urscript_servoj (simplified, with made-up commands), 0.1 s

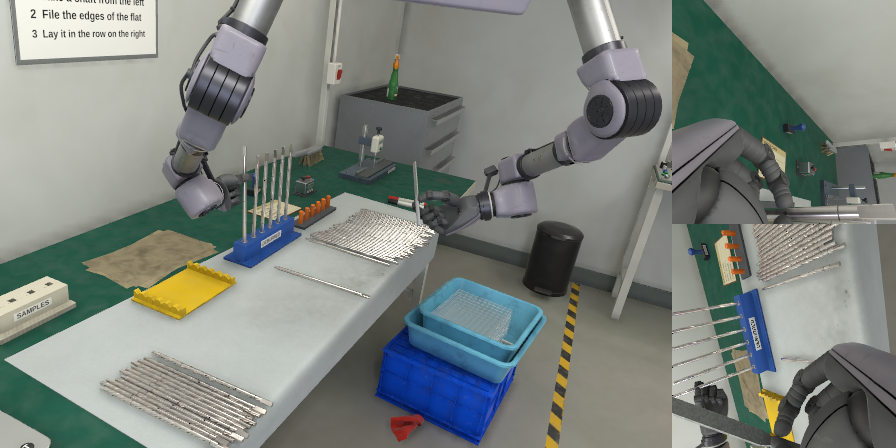R joints -43 10 100 94 -60 32, 123 -79 252, 6 97 23, 51 17 -84, 0, tips 14 33 110, 21 52 110, 5 45 62, -12 43 55, -28 40 51. L joints -18 23 67 146 -44 -14, 350 265 221, 52 -84 15, -76 -38 53, 0, tips 15 -36 109, 21 -53 109, 5 -45 63, -12 -43 56, -28 -40 51. Torso joints 739. Base. Camera -938 417 646, 89 -27 -38, -24 -96 11
right: servoj([-0.7434, 0.1729, 1.7540, 1.6418, -1.0461, 0.5623])
right: rq_move(255)
right: set_thumb([0.014, 0.033, 0.110])
right: set_index([0.021, 0.052, 0.110])
right: set_middle([0.005, 0.045, 0.062])
right: set_ring([-0.012, 0.043, 0.055])
right: set_little([-0.028, 0.040, 0.051])
left: servoj([-0.3062, 0.4079, 1.1669, 2.5554, -0.7601, -0.2379])
left: rq_move(255)
left: set_thumb([0.015, -0.036, 0.109])
left: set_index([0.021, -0.053, 0.109])
left: set_middle([0.005, -0.045, 0.063])
left: set_ring([-0.012, -0.043, 0.056])
left: set_little([-0.028, -0.040, 0.051])
set_torso([0.739])
set_base([0.000, 0.000, 0.0000])

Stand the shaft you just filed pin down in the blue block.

right: servoj([-0.7426, 0.1722, 1.7547, 1.6405, -1.0462, 0.5635])
right: set_thumb([0.016, 0.045, 0.104])
right: set_index([0.020, 0.041, 0.102])
left: servoj([-0.2859, 0.3789, 1.0943, 2.5686, -0.7956, -0.3343])
left: set_thumb([0.019, -0.046, 0.104])
left: set_index([0.020, -0.043, 0.102])
left: set_ring([-0.012, -0.042, 0.056])
left: set_little([-0.027, -0.040, 0.051])
set_base([0.000, 0.000, 0.0003])
